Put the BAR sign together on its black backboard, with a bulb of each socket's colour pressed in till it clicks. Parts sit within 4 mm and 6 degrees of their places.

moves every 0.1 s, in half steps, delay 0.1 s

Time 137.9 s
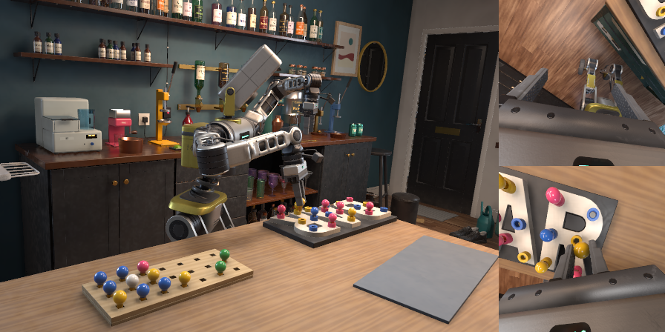C512 R550599567524597490464499407025e481558527 L568555693500600500469500405110e536513757

R506530506
R500516500
hold
hold
R500506500
R500512500
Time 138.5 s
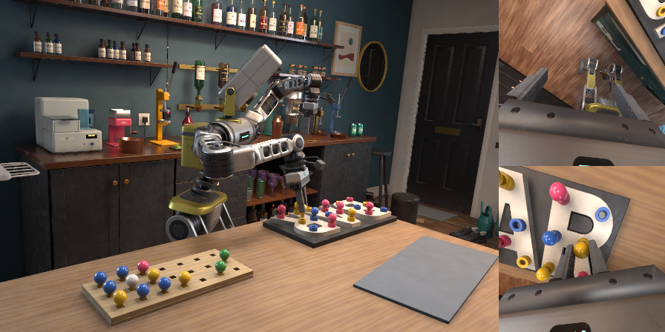C512 R552604569524597490464499407025e484560528 L568555693500600500469500405110e536513757

R500514500
R500516500
R500518500
R500518500
R500524500
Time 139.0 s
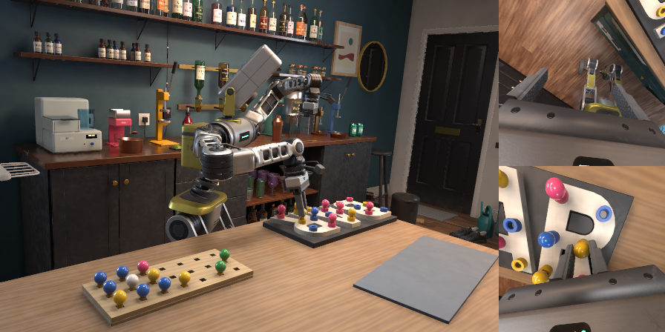C512 R552608569524597490464499407025e484561528 L568555693500600500469500405110e536513757

R500532500
R500542498
R500544500
R498530500
R498514500
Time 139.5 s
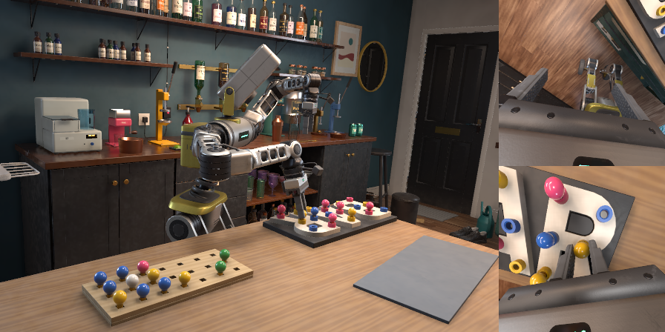C512 R552609569527596489464499407025e483562528 L568555694500600500469500405110e536513757

R498510500
hold
R500510500
hold
hold
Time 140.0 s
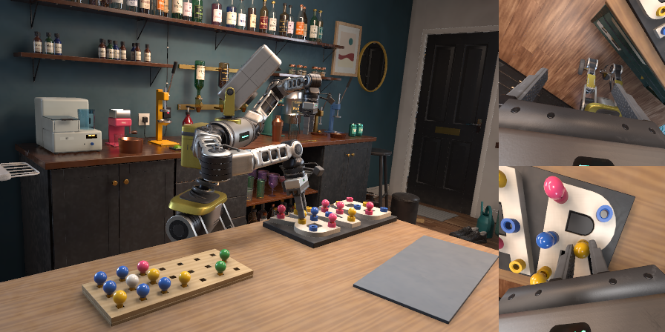C512 R552609569525596490464499407025e483562528 L568555693500600500469500405110e536513757

R500506500
R500502500
hold
R500502500502500502512
hold
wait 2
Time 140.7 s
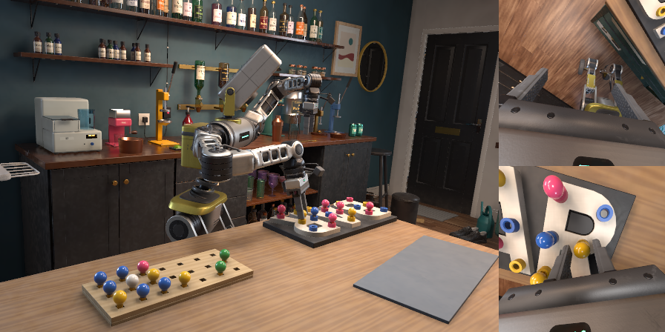C512 R552609569524597491464500407037e483562528 L568555693500600500469500405110e536513757

R500496500
R500482500
R498466496
R485456481
R473454463
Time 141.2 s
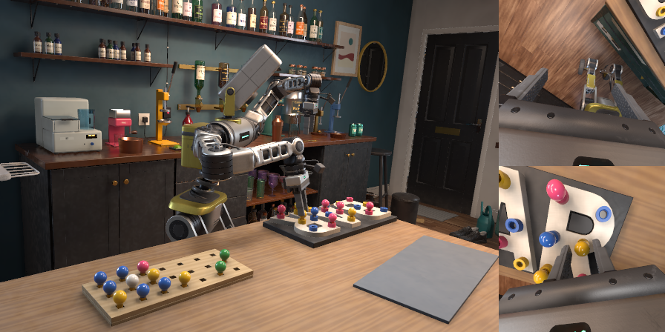C512 R552605569524597491464500407037e483561528 L568555693500600500469500405110e536513757

R462468449498512498500
R456482440496524498500
R449494428498530498500
R443498420498530498500
R437500414498530498500
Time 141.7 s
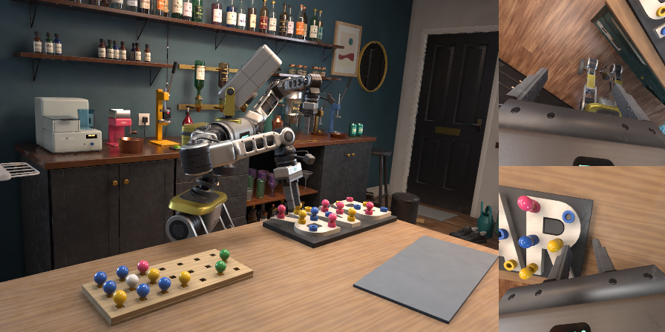C512 R541598554524596486451499413037e467558526 L569555693500600500469500405110e536513757

R437500412496528498500
R437500412496526500500
R437500414498526500500
R435500414498528498500e427496527
R437500412498528498500e435502526
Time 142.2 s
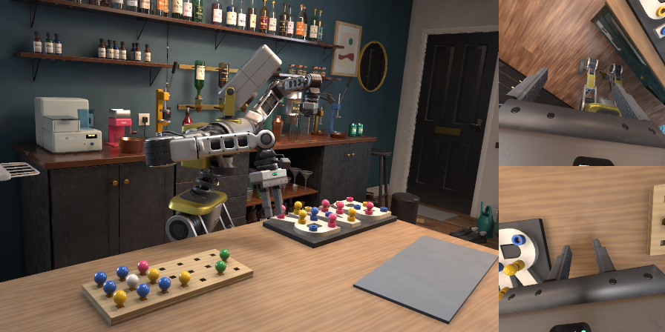C512 R524598531520595478430498429037e442555531 L568555693500600500469500405110e536513757

R437500412498528498500
R437500414496528498500
R435500414496528500500
R437498412496526500500
R437500412498526498500e477504515
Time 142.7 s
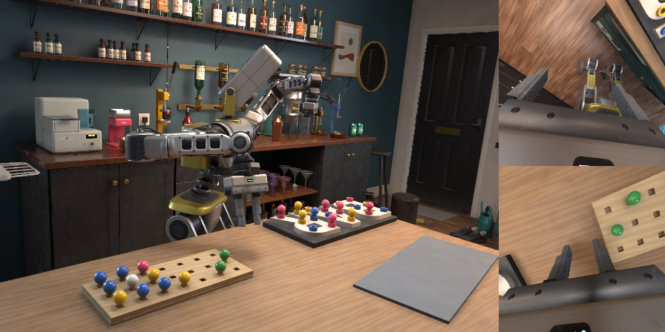C512 R506598507515595471414498450037e428554538 L568555693500600500469500405110e536513757

R435500414498528498500
R435500414496528498500
R437500414496528498500
R437500416496528498500
R439500418496530498500
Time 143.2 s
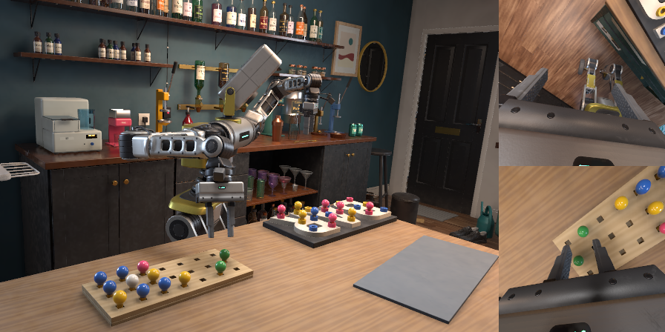C512 R489598483509594466404499474037e424554541 L568555693500600500469500405110e536513757

R445504428496530500500e514506489
R456508442498526500500
R464518451498516498500
R468526457
R481528475
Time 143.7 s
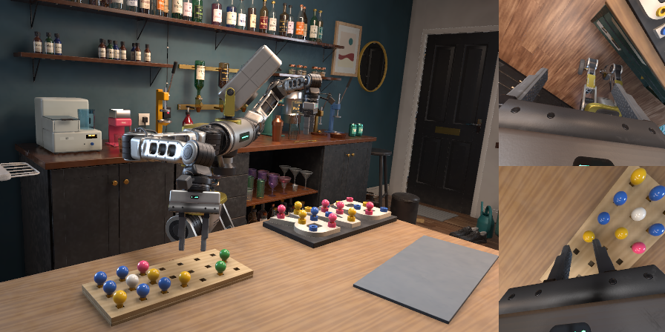C512 R475600465501593463400500497037e426554539 L569555693500600500469500405110e536513757

R496526492
R502514500
hold
R500500500
hold
R500504500
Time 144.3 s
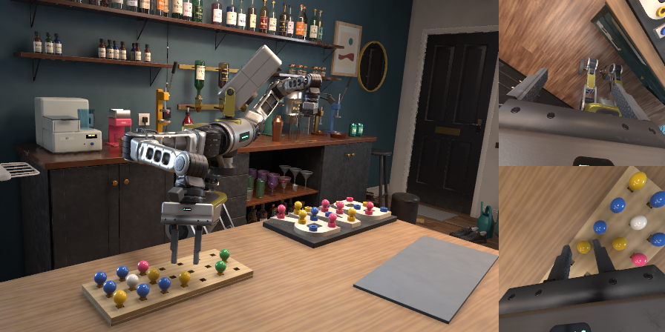C512 R472605462502593462400501497037e427554539 L568555693500600500469500405110e536513757

R500514500
R500526502
R500538502
R500542500
R500534500
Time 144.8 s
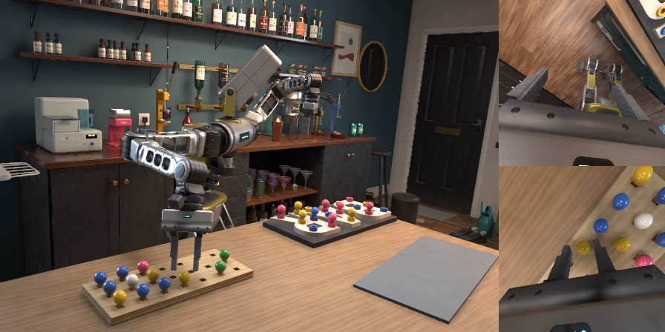C512 R472610462501593462400500497037e427554539 L568555693500600500469500405110e536513757

R500522500
R500510500
hold
hold
R500500500500500502479
